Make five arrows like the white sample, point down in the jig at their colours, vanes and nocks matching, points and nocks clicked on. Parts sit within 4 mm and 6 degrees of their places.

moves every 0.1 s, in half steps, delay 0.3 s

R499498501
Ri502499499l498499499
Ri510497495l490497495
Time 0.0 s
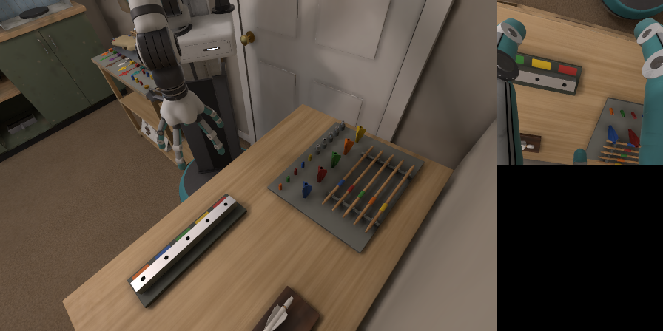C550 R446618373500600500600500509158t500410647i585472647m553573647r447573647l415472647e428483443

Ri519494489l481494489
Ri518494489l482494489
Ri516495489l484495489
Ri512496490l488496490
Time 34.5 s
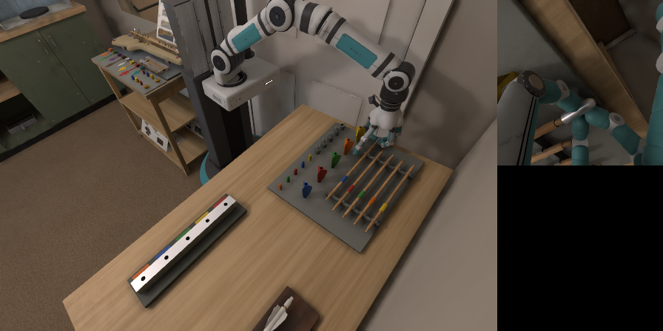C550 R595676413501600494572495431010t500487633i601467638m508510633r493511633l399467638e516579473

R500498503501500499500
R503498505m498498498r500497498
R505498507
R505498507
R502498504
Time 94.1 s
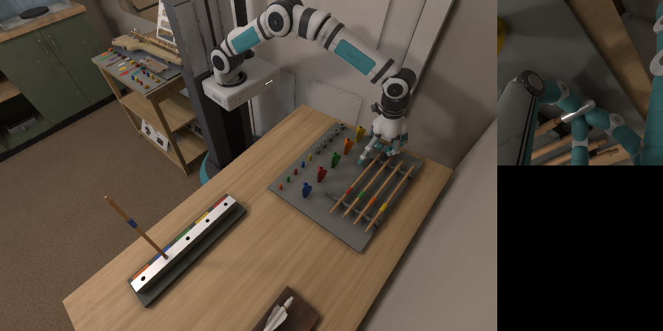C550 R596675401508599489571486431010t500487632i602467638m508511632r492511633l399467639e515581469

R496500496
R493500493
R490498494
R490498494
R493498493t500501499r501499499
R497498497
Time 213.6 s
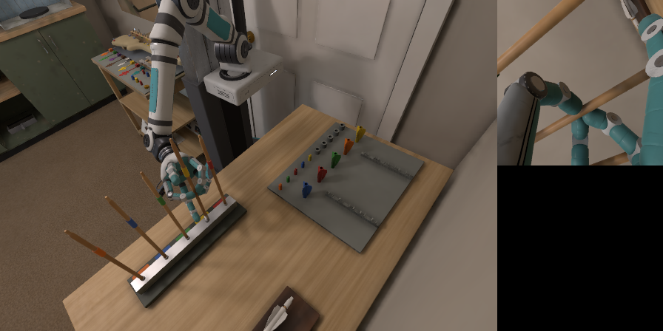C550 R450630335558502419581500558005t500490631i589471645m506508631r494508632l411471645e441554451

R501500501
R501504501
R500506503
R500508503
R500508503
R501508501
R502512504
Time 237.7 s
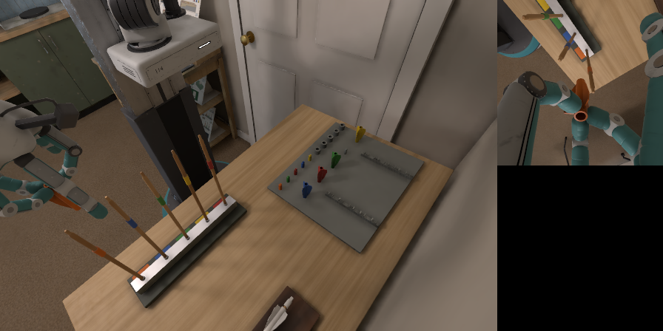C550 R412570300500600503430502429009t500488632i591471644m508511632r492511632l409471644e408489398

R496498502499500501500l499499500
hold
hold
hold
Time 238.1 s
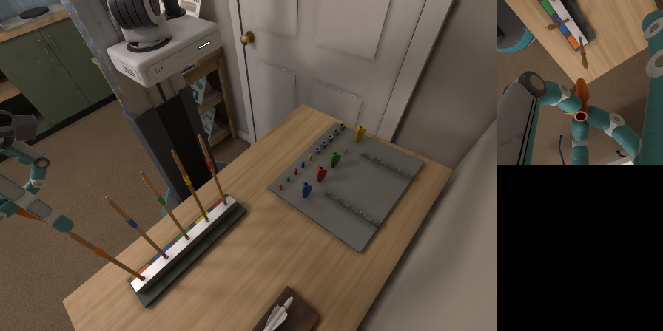C550 R405570297500600500430501428010t500488632i592470644m508511632r492511633l408470643e406489397

hold
R500496506
hold
hold
hold
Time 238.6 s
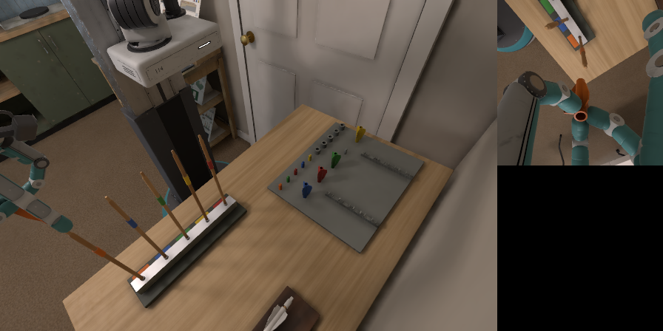C550 R405570297500600500430500428010t500488632i592470644m508511632r492511633l407470643e406489398

R504504501
R508510500500498500500
R513516498499496499500
R514520496499496499500
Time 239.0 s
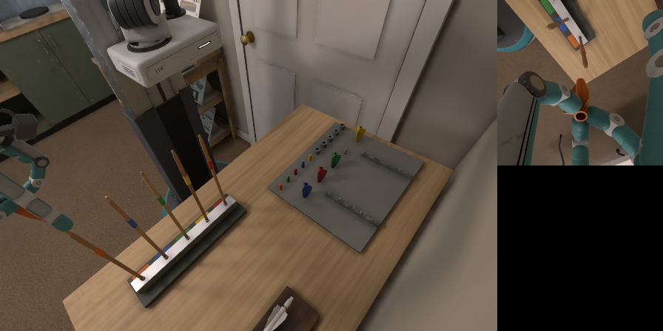C550 R406571297500600500430500428010t500488632i592470644m508511632r492511633l407470643e407489397

R510524498
R504524501500498500500
R500522503
R500522503
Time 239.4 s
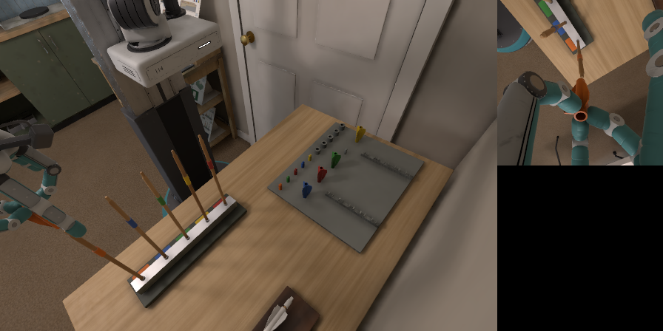C550 R409575296500600500432500427010t500488632i592470644m508511632r492511633l407470643e408491396

R499526504
R499532504
R496540507
R495548509
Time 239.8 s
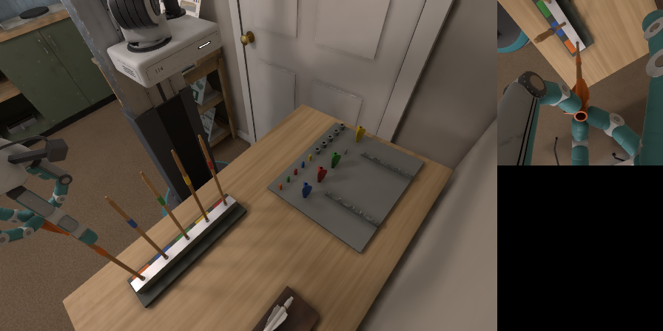C550 R409581296500600500433500426010t500488632i592470644m508511632r492511633l407470643e408492395

R495550509
R496548507
R498540506
R498532506
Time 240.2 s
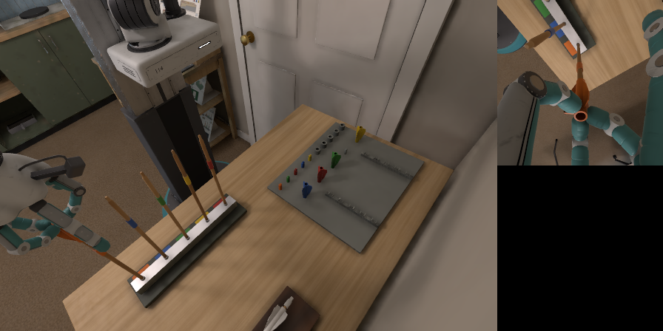C550 R408591297500600500433500426010t500488632i592470644m508511632r492511633l407470643e407493393

R499520504
R500510503
hold
hold
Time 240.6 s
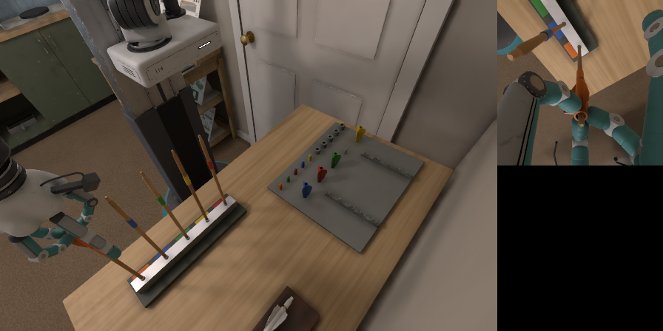C550 R407599297500600500432500426010t500488632i592470644m508511632r492511633l407470643e407495391

Rt500502499m498498498r502498498
Rt500501499m499499499r501499499
R500496503t500499500m500501500r500501500
R500494503
R500484503t500499500m501501500r499501500
R500472503501500499500t500499500m501501500r499501500
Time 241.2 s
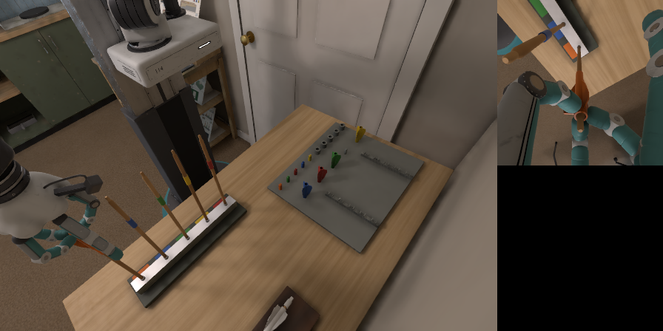C550 R408599297500600500433500426011t500488633i592470644m508511633r492511633l407470643e407495391

R500456503t500497500m502503500r498503500
R503444503t500494500i507498496m503504500r497504500l493498496
R523444504i512496492l487496492
R547454507501502501500t500499500i515495490m500499500r500500499l487496492
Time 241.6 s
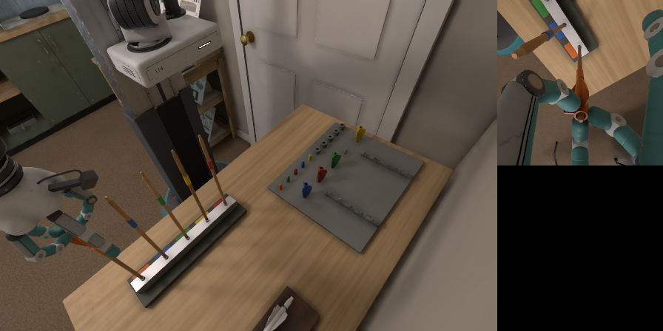C550 R408594297501600501432501426014t500486633i592470644m509513633r491513633l407470643e407494392

R576472508t500498500i514496490m501501500r499501500l488496491
R600492511501502501500i510497493l492498493
R614504513501504501500i506498495
R620510516500504500500l496499496
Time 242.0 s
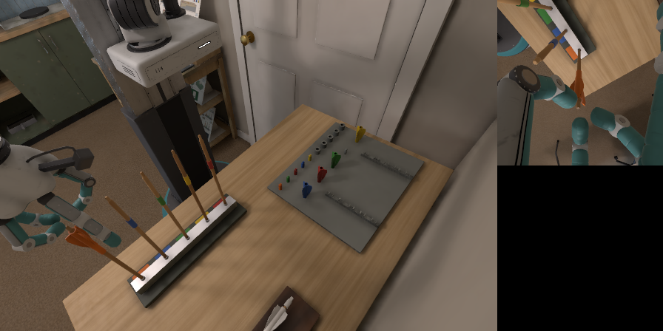C550 R417585298500600501432501427021t500482633i607465634m511515633r489515632l393465635e411492395

R621518517499502499500
R620524518496500499500l495498495
R616534520496500499500
R611544526496500499500
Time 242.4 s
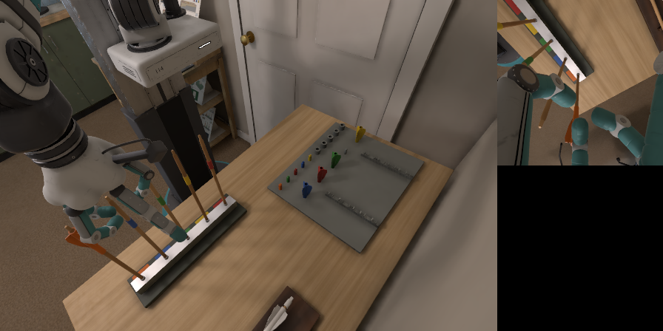C550 R443587301500600501430501428024t500480633i612464630m512516633r488516633l392465634e421493395

R603554535
R592560547500498500500l498499498
R584566559504498501500
R582566565504500501500
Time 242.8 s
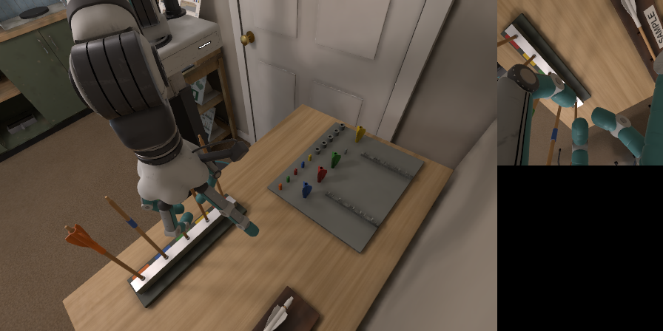C550 R467597306499600499430499428024t500480633i612464630m512516633r488516633l391465633e432496395

R576568571504500501500
R574566574
R572566575501500501500l496499496
R572564575501500501500
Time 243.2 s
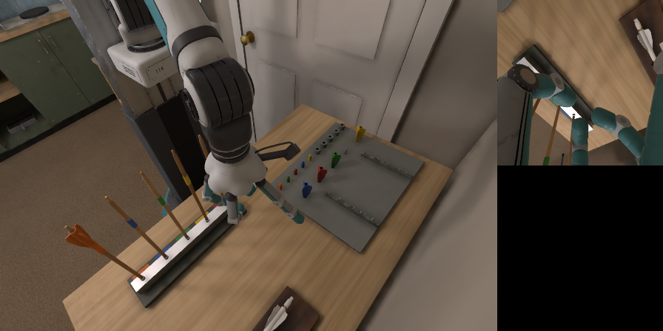C550 R485612319498600502431500428024t500480633i612464630m512516633r488516633l392465634e442500396

R571564577l497499498
R570564578
R570564581498500496500l496499496
R567562581
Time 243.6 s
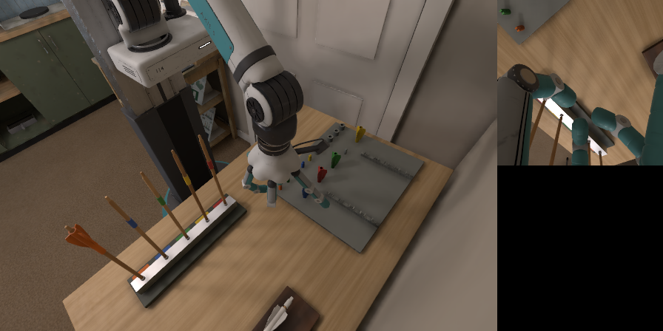C550 R501626336496600503431499428024t500480633i612464630m512516633r488516633l392465633e452504399

R560562577498500496500
R554560569497500495500
R540556551
R523550534498500496500
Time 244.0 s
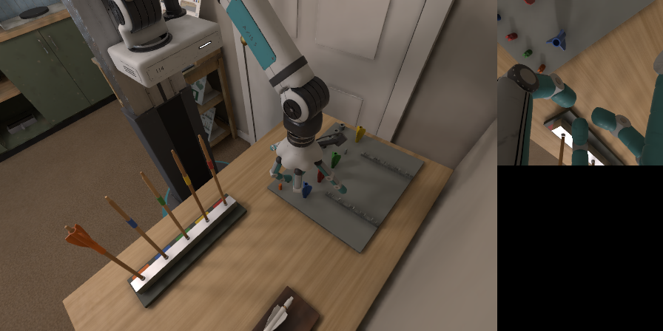C550 R516641353498600501430500428024t500480633i612464630m512516633r488516633l388464630e462510404

R508538515
R500522506
R499508499
hold
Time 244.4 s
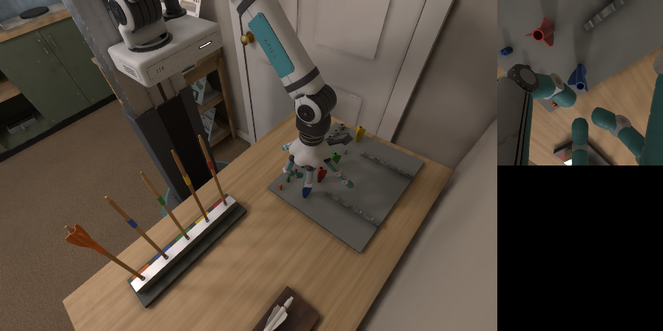C550 R523652361500600500430500428024t500480633i612464630m512516633r488516633l388464629e468515405

hold
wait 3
R494498498
hold
hold
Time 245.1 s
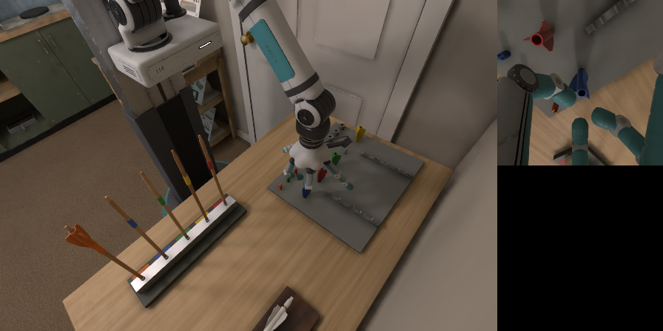C550 R523653361500600500430500428024t500480633i612464630m512516633r488516633l388464629e468516405

hold
R497506500
R497514500
R499524499500502500500
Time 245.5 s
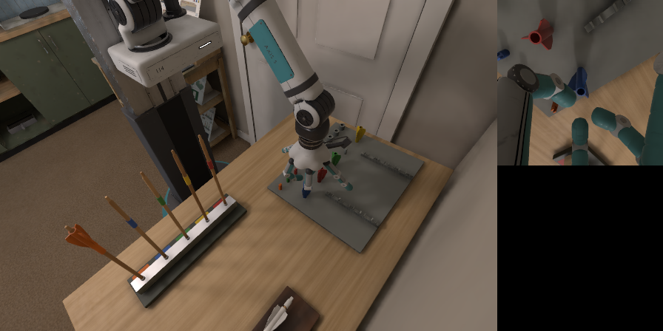C550 R522653360500600500430500428024t500480633i612464630m512516633r488516633l388464629e468516405

R499532499
R496534499
R496530499
R497520500
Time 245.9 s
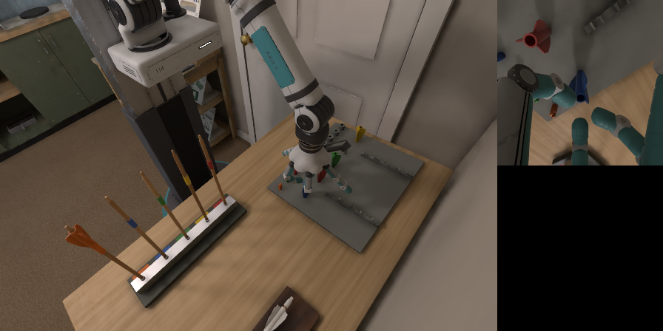C550 R523658360500600500430500429024t500480633i612464630m512516633r488516633l388464629e469520404

R497510500t500502500m499498500r501498500
R497504500t500505500m497496500r503496500
Rt500505500m497496500r503496500
Rt500505500m497496500r503496500
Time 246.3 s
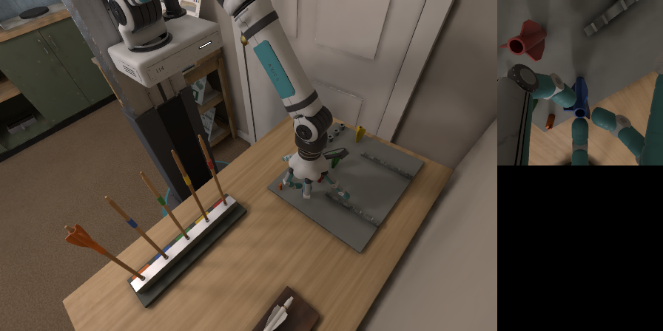C550 R522663360500600500430500429024t500480633i612464630m512516633r488516633l388464629e471523403

Rt500505500m497496500r503496500
Rt500505500m497496500r503496500
Rt500503500m497496500r503495500
Rt500502498m499498498r501498498
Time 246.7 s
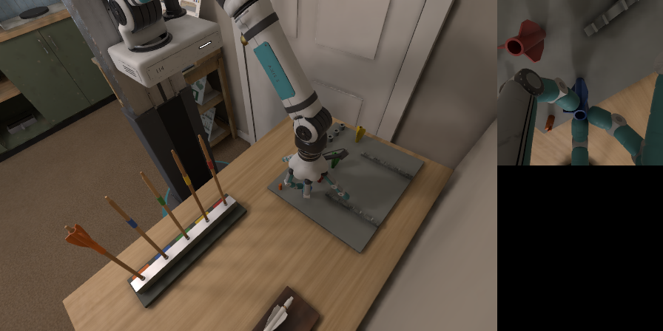C550 R522664360500600500430500429012t500486633i612464630m509512633r492511633l388464629e471524403

R497492500t500504496i498501502m498497496r503497496l504501503
R497482500t500505495i494502505m497497495r503497495l506502505
R499464499i492503507m497498497l506502505
R497446497t500503497r502498497l506502505
R491430492501500501500t500503498i494502505m498498498r502498498l506502505
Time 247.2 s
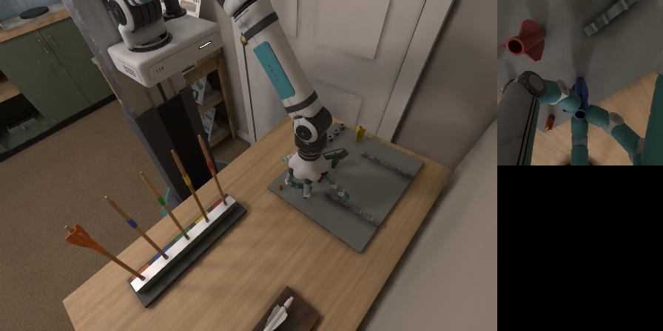C550 R522663360500600500430500429009t500488633i611464631m508510633r492510633l390464631e470522403

R481420483l506502504
R464418465501498501500l506502504
R447420448503498503500l506502504
R434424436503498503500l506502504
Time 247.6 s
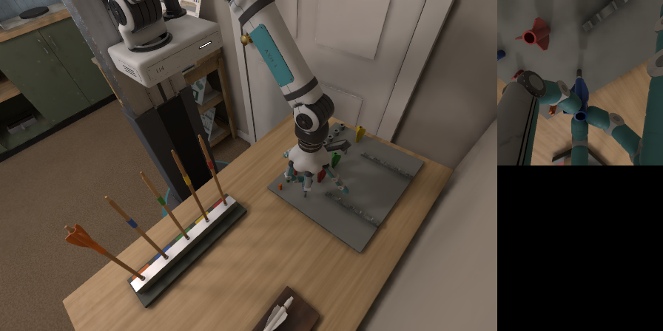C550 R521651359500600500430500429009t500488632i603467638m508511632r492510632l396466637e466513405

R426428429502496504500l506502503
R424430429500496503500l505501503
R424428429500496500500
R422428431500496500500
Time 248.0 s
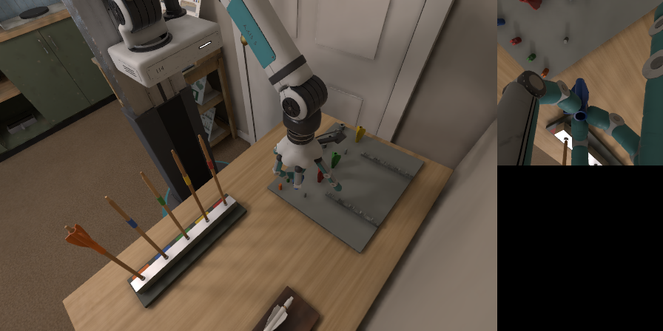C550 R510634347499600502431500428010t500488632i601467639m508511632r492510632l403469641e456504402

R421428432497496500500
R421428435
R420426437496498499500
R420426440494496498500
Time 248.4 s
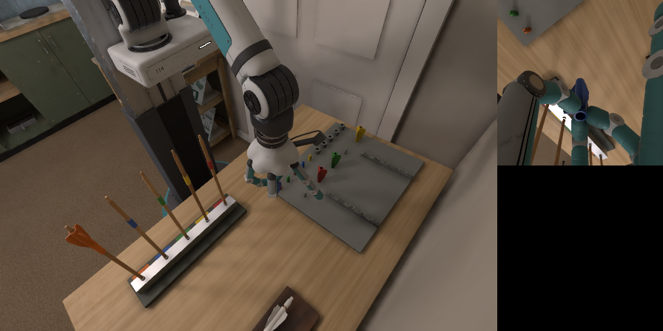C550 R494619332498600502433500425010t500488632i601467639m508511632r492510632l407469643e444498400

R419426441493498499500
R416426447493500499500
R411426456
R403428467
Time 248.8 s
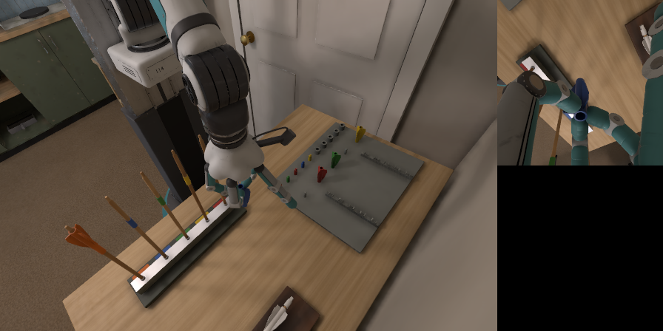C550 R477603318500600498435499424010t500488632i601467639m508511632r492510632l407470644e434493400

R398432479500502500500
R393438491501504501500
R390442501504506501500
R390444506506506502500
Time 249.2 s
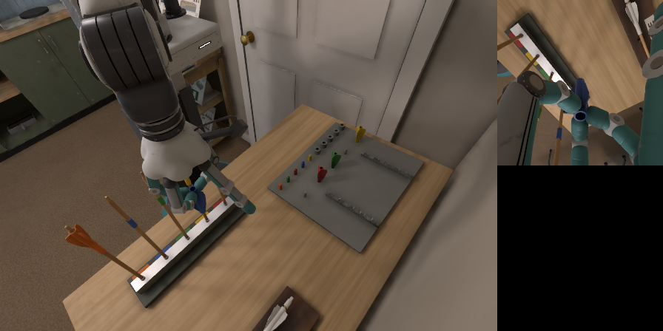C550 R457588309501600496435497424010t500488632i601467639m508511632r492510632l407470644e424487402

R393448509504506501500
R404458511504504501500
R423470512504504501500
R450484509
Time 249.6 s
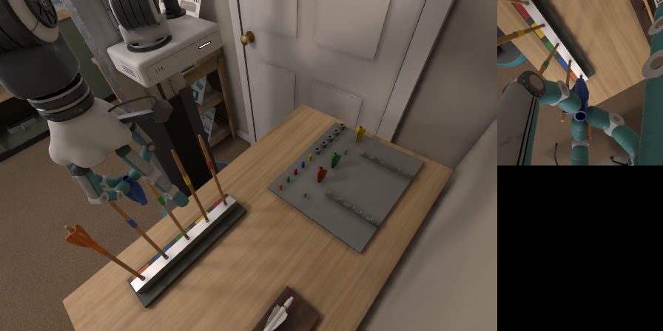C550 R433576309500600498432499427010t500488632i601467639m508511632r492510632l407470644e415483407

R472494504
R488498505
hold
hold
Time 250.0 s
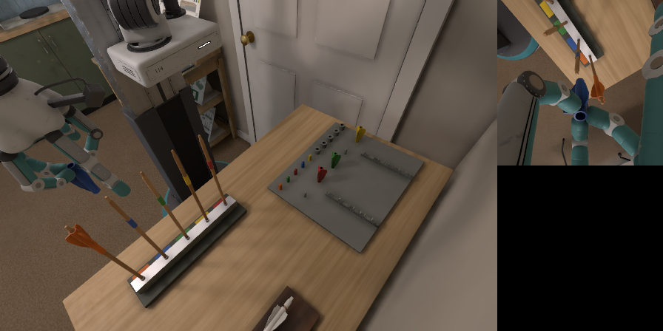C550 R419571310500600500430501428010t500488632i601467639m508511632r492510632l407470644e411481408

R500498503
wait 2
R499498504
R500498506
hold
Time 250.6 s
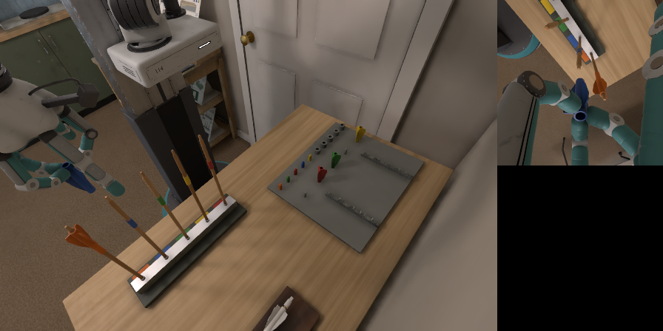C550 R418571311500600500430500428010t500488632i601467639m508511632r492510632l407470644e411481409

R500498503
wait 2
R503504505
R507510507499498499500
R510516506
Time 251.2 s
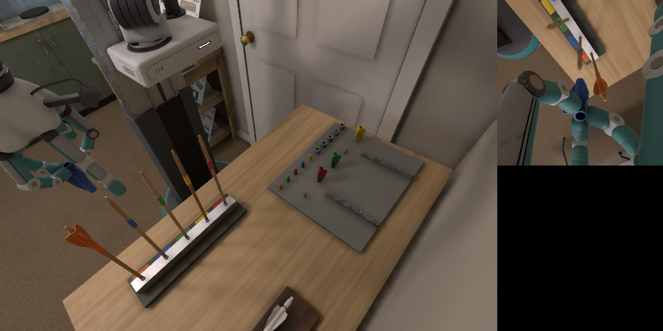C550 R418571311500600500430500428010t500488632i601467639m508511632r492510632l407470644e411481409

R509522508497498500500
R505526507
R502524504499500499500
R499526501
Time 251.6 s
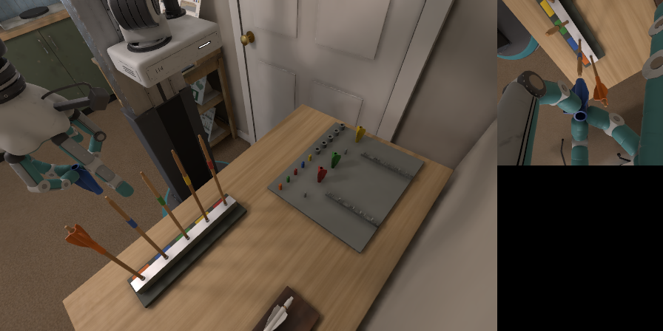C550 R420575312500600499431500427010t500488632i601467639m508511632r492510632l407470644e411481409

R499530501
R499538501
R500548500
R499554499
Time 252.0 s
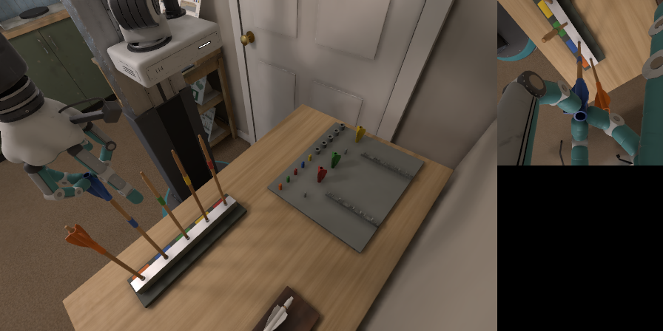C550 R421581312501600499431500427010t500488632i601467639m508511632r492510632l407470644e411482407

R499554501
R499546501
R499536501
R499524501
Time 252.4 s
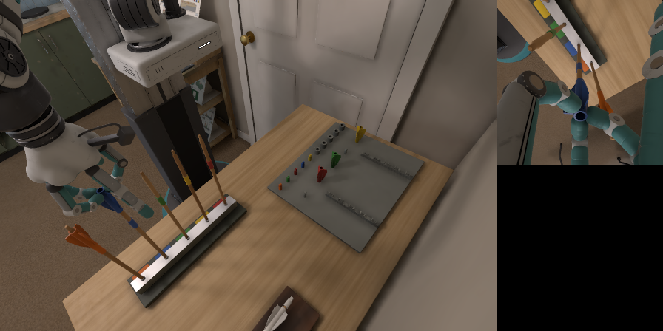C550 R421592311501600499431500427010t500488632i601467639m508511632r492510632l407470644e412485403

R499512501
R499504504
hold
hold
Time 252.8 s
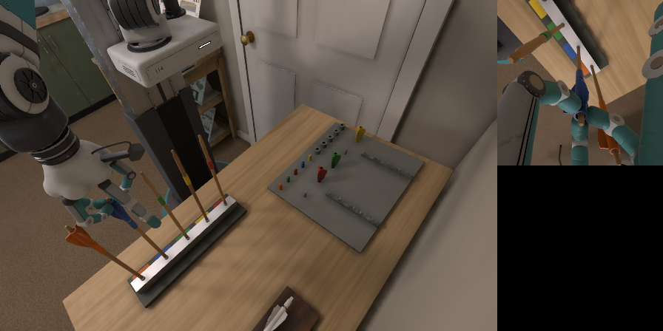C550 R421598311501600499431500427010t500488632i601467639m508511632r492510632l407470644e412487401

hold
Rt500502499i501500499m499498499r502499499
R499496501t500501500i501500500m500499500r501500500
R499494501t500499500m500501500r499500500
R500492503i501500499r499500500
R500484503t500499499m500501499r499501499
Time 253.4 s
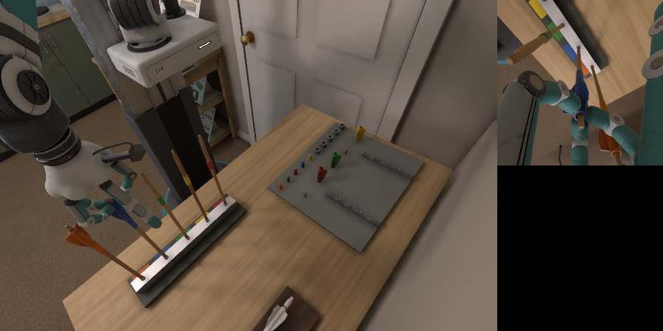C550 R421599311501600499431500427010t500488633i601468640m508510633r492511633l407470644e412487401

R500472503t500499499i500500501m501501499
R502454504t500497500m502503500r498503500
R507442507501500501500t500498500i500499500m501501500r499501500l499500499
R526448513504500501500t500495500i504498497m503504500r498504500l492498496
